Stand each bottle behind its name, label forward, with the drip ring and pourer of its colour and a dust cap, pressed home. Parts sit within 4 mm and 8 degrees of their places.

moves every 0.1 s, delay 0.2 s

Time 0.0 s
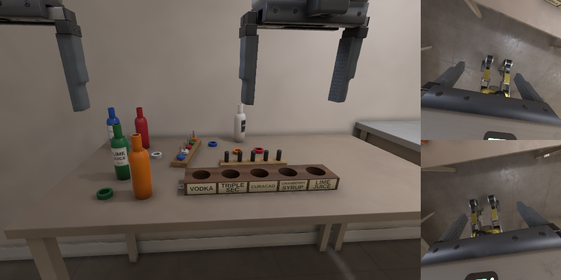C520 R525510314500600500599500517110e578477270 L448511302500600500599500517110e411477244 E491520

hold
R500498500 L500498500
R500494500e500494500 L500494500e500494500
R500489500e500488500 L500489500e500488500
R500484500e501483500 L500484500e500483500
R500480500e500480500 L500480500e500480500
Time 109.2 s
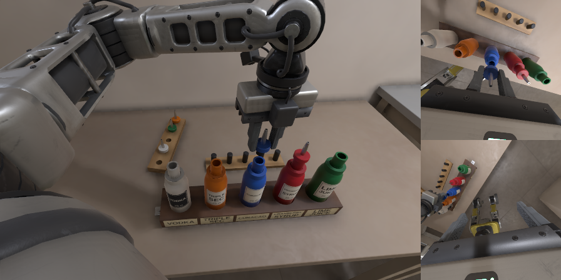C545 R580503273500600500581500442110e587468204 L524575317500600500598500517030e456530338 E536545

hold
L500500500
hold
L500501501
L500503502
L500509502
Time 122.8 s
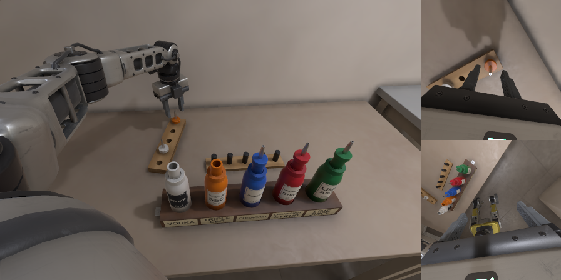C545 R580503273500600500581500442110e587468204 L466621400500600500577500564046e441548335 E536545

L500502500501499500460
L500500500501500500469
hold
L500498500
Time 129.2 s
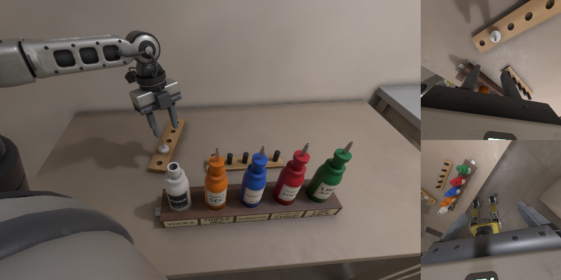C545 R580504273500600500581500442110e587468204 L463602359513598485576500564046e405534318 E536545

L494534507
L500519502
L501506500
hold
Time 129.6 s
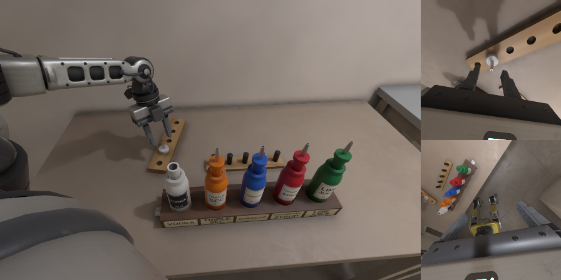C545 R580504273500600500581500442110e587468204 L460614362513598484577500564046e407538320 E536545

hold
hold
hold
L500518500
L500534500e508507506
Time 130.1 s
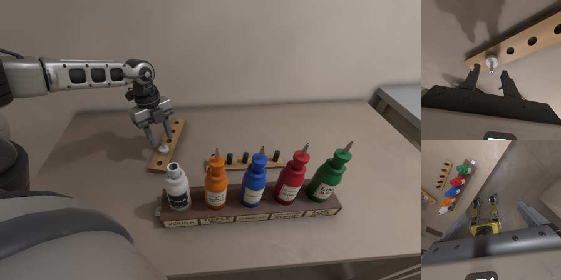C545 R580504273500600500581500442110e587468204 L460614362513598484577500564046e407538320 E536545

L501527500
L501510501500500500460
L500502500500500500460
L500501500500500500465
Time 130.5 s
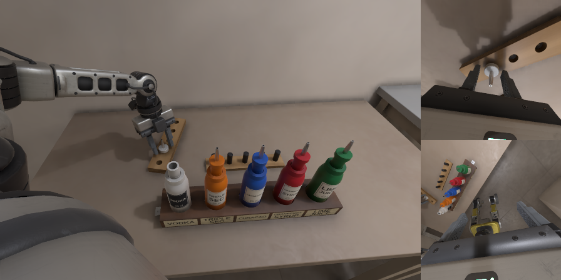C545 R580503273500600500581500442110e587468204 L461623362513598484577500564035e410539322 E536545

hold
L500498500
L500487500
L500473499
L503460493500503500500
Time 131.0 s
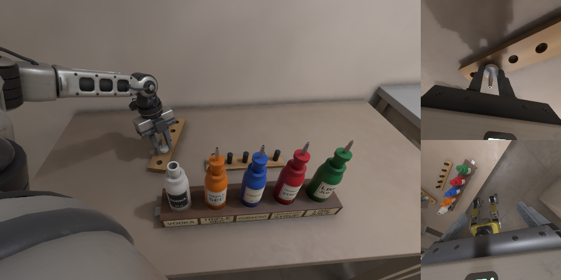C545 R580503273500600500581500442110e587468204 L461622362513598484577500564030e409539321 E536545

L506453485500507500500
L510453474500512500500
L514456463499517500500
L516459458499520500500
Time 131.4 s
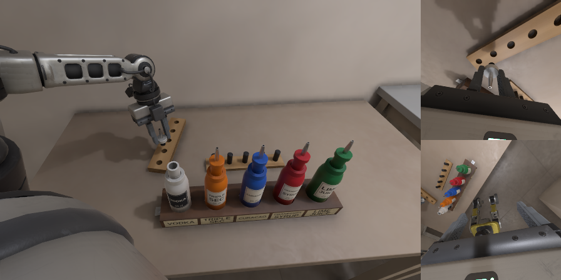C545 R580503273500600500581500442110e587468204 L462604358512598484581500559030e404534317 E536545

L517460456499520500500
L517461455499520500500
L518462455499521500500
L518463455499521500500
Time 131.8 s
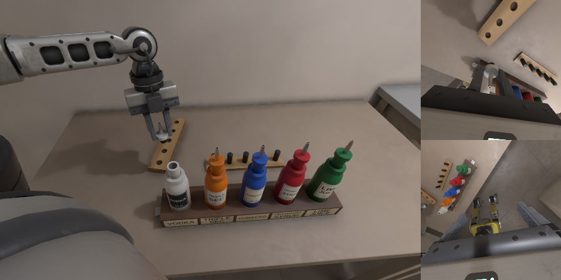C545 R580503273500600500581500442110e587468204 L469586339507598481594500533030e402531316 E536545

L518466455499521500500
L515477461499519500500
L512491469499515500500
L508507480499509500500
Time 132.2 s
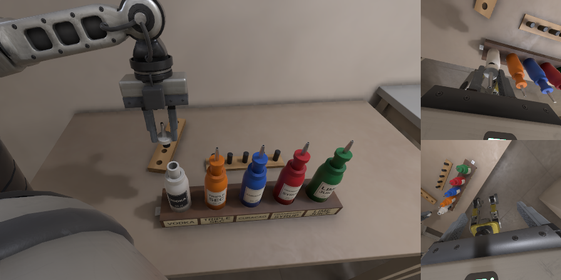C545 R580503273500600500581500442110e587468204 L477571319500598480600500499030e407530320 E536545

L504517491
L501514498
hold
hold
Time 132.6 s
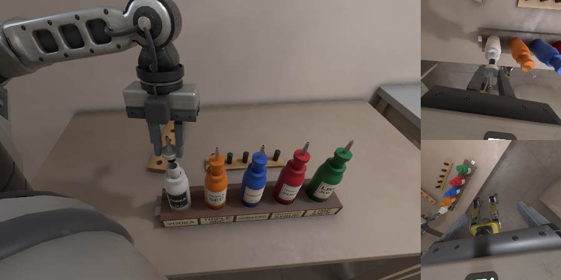C545 R580503273500600500581500442110e587468204 L479575313498598479600500492030e409532322 E536545

hold
L501501499
L501504499
L500510499
L500514500
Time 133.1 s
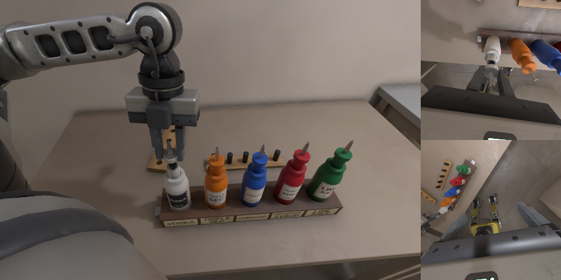C545 R580503273500600500581500442110e587468204 L480576313498598480600500492030e409532322 E536545

L500517500e497499499
L500518500
L500517499
L500520498
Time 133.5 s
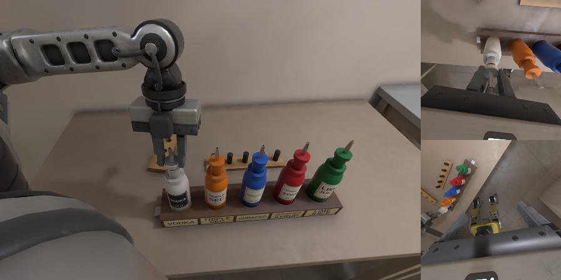C545 R580503273500600500581500442110e587468204 L480582313498598480600500491030e409532322 E536545

L499521498
hold
hold
hold
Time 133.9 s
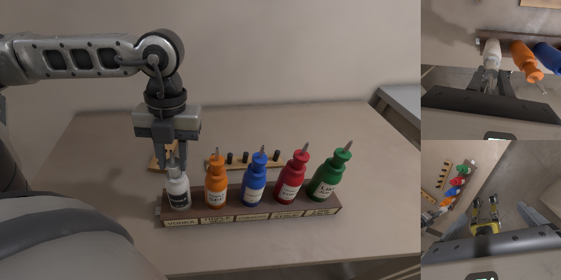C545 R580503273500600500581500442110e587468205 L480583314499598480600500492030e408532322 E536545

L500508499
L500502500499501500516
L500501500
hold
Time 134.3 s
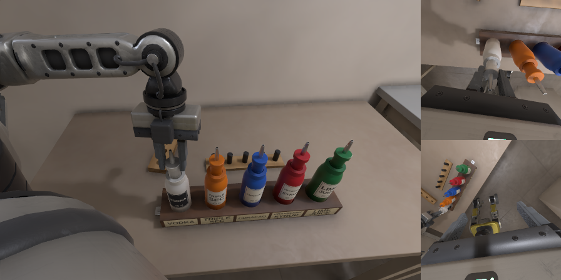C545 R580503273500600500581500442110e587468204 L480583313498598480600500491046e409532321 E536545

hold
L500496500
L500485500
L500472501500500500490
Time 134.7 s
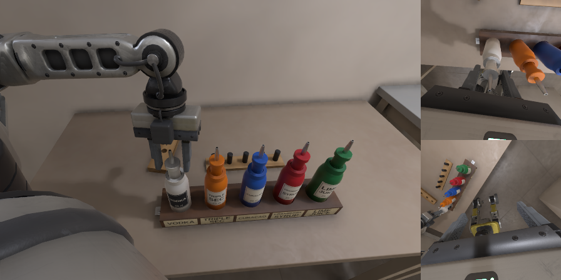C545 R580503273500600500581500442110e587468204 L480582313498598479600500491046e408532321 E536545

L500462501
L500460503500499500500
L501476511500496501500
L502497522500493501500
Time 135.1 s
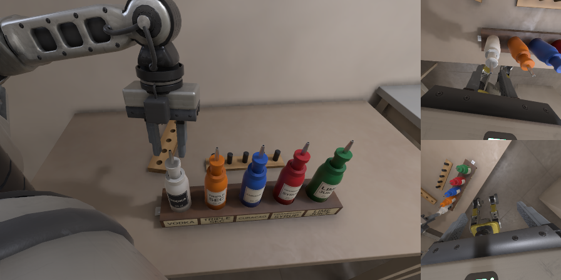C545 R580503273500600500581500442110e587468204 L480568314499598480600500491036e410530322 E536545

L505519533499489500500
L509535541500486500500
L514543543500485500500
L520545541500485500500
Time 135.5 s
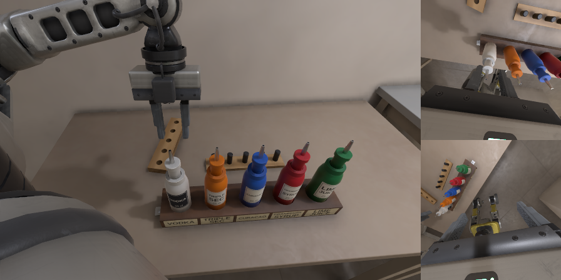C545 R580503273500600500581500442110e587468204 L482574327501598479600500507036e411532324 E536545

L525546538501484500500e522513513
L529547534501484500500e527513514
L531549529501486500500
L530550523501488500500
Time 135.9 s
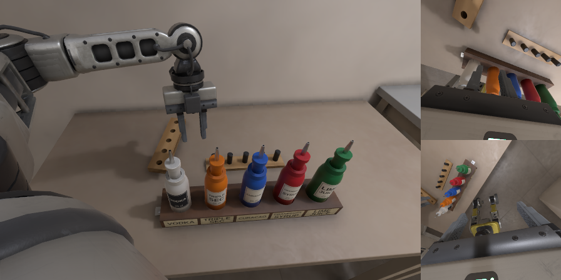C545 R580503273500600500581500442110e587468204 L492593343506598479595501530036e421537329 E536545

L522544515501492499500
L513535508501496499500
L506520503
L502507501501499500500
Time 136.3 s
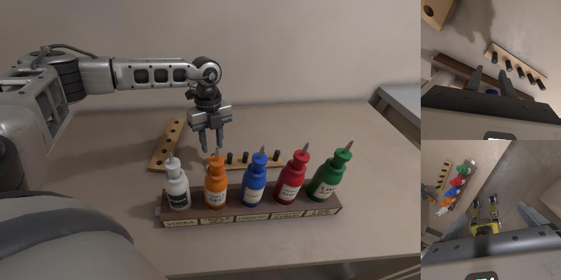C545 R580503273500600500581500442110e587468204 L501613351508598480591501542036e431545332 E536545

L500500500
hold
hold
hold
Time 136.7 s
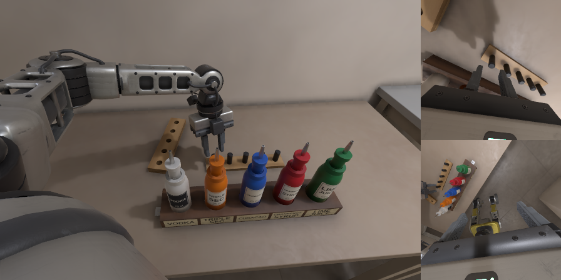C545 R580503273500600500581500442110e587468204 L501613351509598481591500542036e432546332 E536545

L500516500
L500530500
L501525500
L501510501500500500464
L500502500
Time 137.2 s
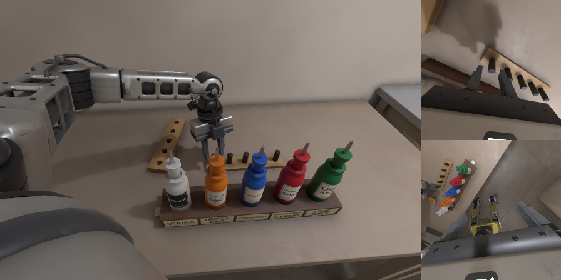C545 R580503273500600500581500442110e587468204 L501621351508598481591500542036e434549332 E536545

hold
hold
L500498500
L500486500
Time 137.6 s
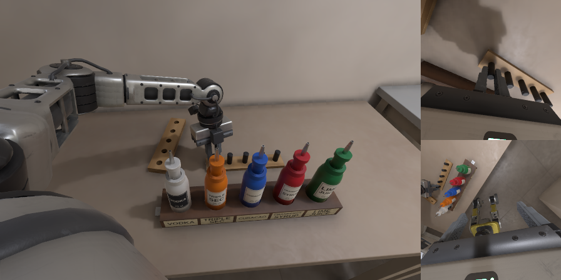C545 R580503273500600500581500442110e587468204 L502622351508598481591500542016e434549332 E536545

L499471499
L496457494500503500500
L492448486500506500500
L487446478500509500500
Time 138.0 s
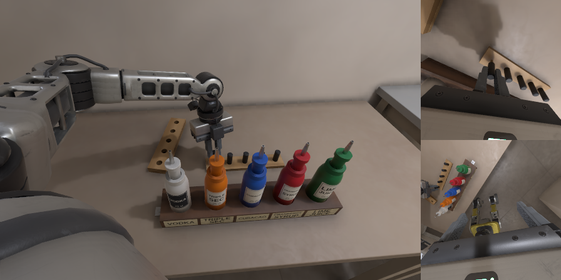C545 R580503273500600500581500442110e587468204 L501614350508598481591500542016e431545332 E536545

L483448471500511500500
L481450467499513500500
L480451466499514500500e480481492
L479451466499514501500e484481493
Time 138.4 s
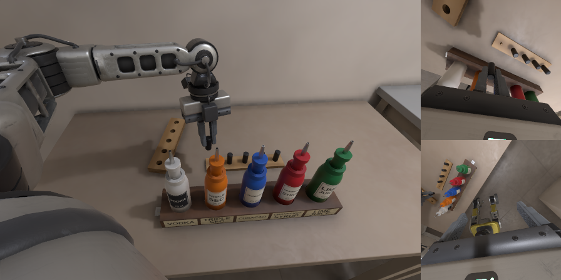C545 R580503273500600500581500442110e587468204 L494588338506598481597499526016e422537330 E536545

L479452466499514501500
L480453466499514500500
L480457466499514500500
L483470471499512501500
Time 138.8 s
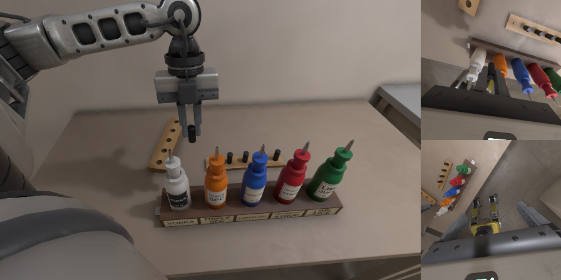C545 R580502273500600500581500442110e587467204 L485567323502598480600499506016e415529326 E536545

L487486477499509501500
L492504486499506500500
L497517494
L499514499
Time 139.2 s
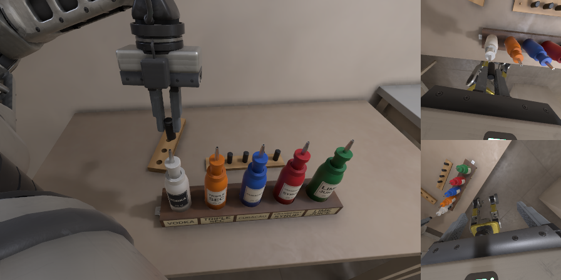C545 R580502273500600500581500442110e587467204 L480559314498598480600500492016e412528324 E536545

hold
L500501500
hold
hold
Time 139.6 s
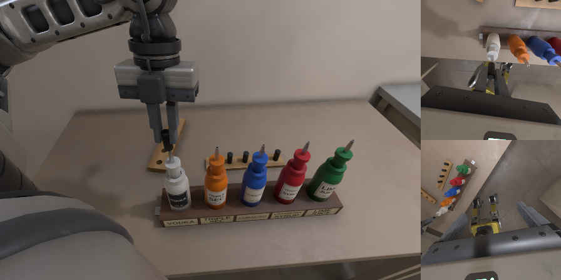C545 R580502273500600500581500442110e587467204 L479563313498598479600500491016e411529323 E536545

L501501501
L501504501
L501510500
L500517500
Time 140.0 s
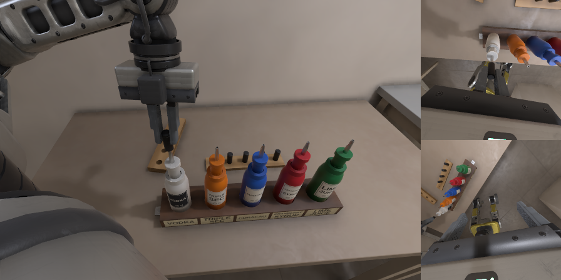C545 R580502273500600500581500442110e587467204 L480564313498598479600500491016e411529323 E536545

L500520500
L500520500
L500520499
L500519499
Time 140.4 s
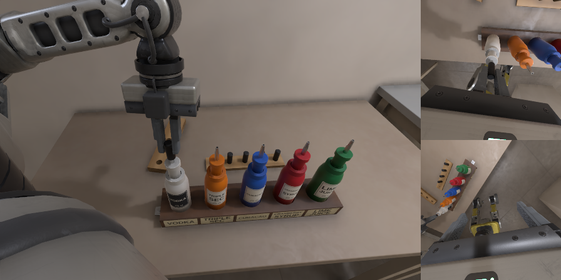C545 R580502273500600500581500442110e587467204 L480573313498598479600500491016e410531322 E536545

L500515499
hold
hold
hold
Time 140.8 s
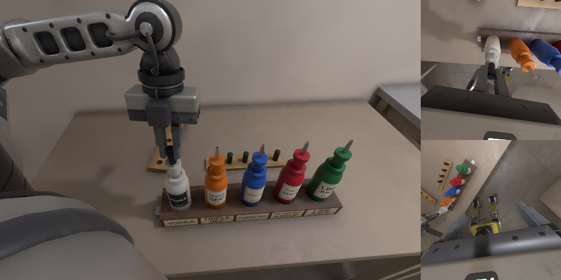C545 R580503273500600500581500442110e587468205 L480574314499598480600500491016e409531323 E536545

L500508500
L500502500499500500517
L500501500
L500499499500500500500
hold
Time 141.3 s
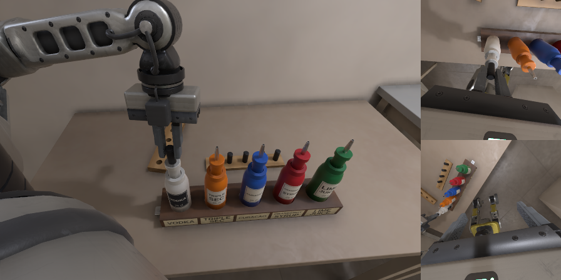C545 R580502273500600500581500442110e587467204 L480574313498598479600500491033e409531322 E536545

L500497500
L500485501
L501473501
L502471505501498500500e506492503
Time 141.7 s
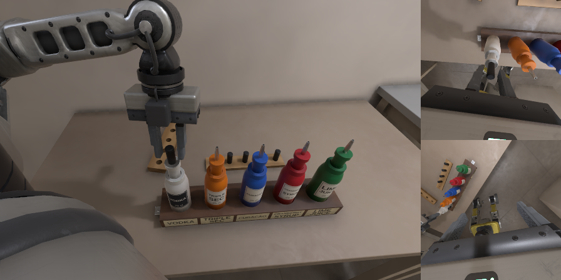C545 R580502273500600500581500442110e587467204 L480571313498598479600500491033e410531322 E536545

L503478511501495500503e505493503
L507497524502490500500e505497503
L512518535504486500500
L518533542505482501500
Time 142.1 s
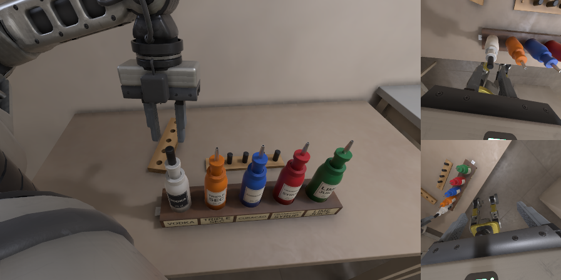C545 R580503273500600500581500442110e587468204 L481563317500598480600500497036e412529324 E536545

L523541543506480501500
L528544541506479501500
L532544538506478501500
L536545533506478502500
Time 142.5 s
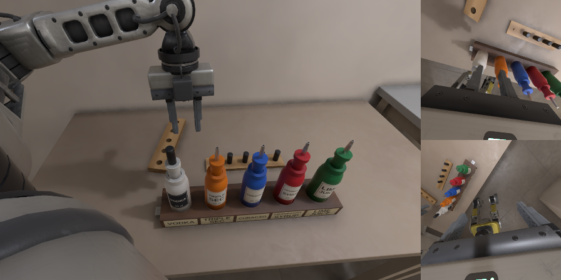C545 R580503273500600500581500442110e587468204 L489577334502599488597501524036e419533328 E536545

L538546529506480502500
L539547523506482502500
L536548518505484502500
L525544511503488501500e531516504
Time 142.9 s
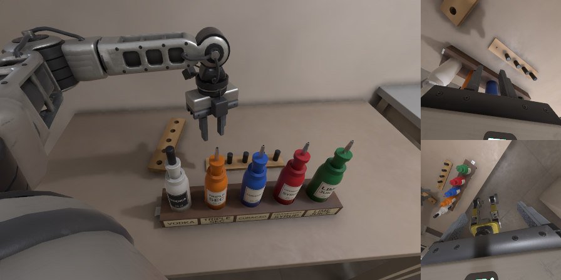C545 R580503273500600500581500442110e587468204 L504596348501600496585501552036e435541334 E536545

L514536505502493500500
L506520502
L501507500
hold
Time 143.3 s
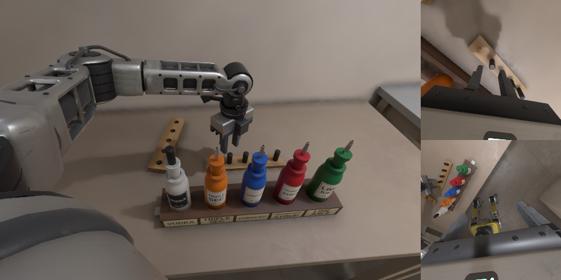C545 R580503273500600500581500442110e587468204 L513613352500600500577501564036e445546335 E536545

hold
L501516500
L500530500
L500525500
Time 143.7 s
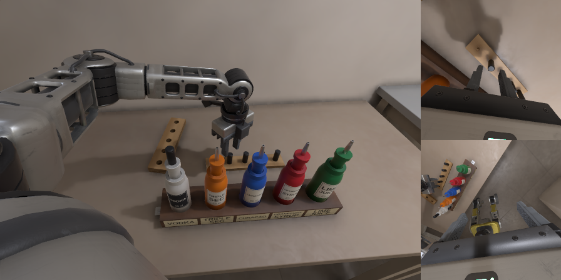C545 R580503273500600500581500442110e587468204 L514616353500600500577500564036e445548335 E536545

L500510500500500500465
hold
hold
hold
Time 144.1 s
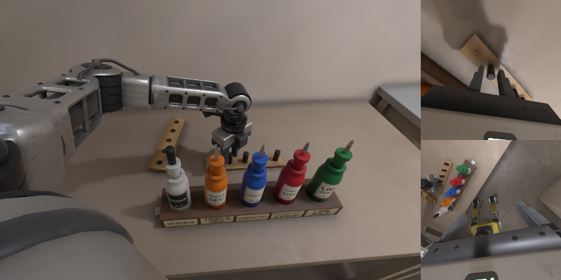C545 R580503273500600500581500442110e587468204 L514623353500600500577500564016e446550335 E536545

L500498500
L500486500
L499472500
L495458495
L489448489
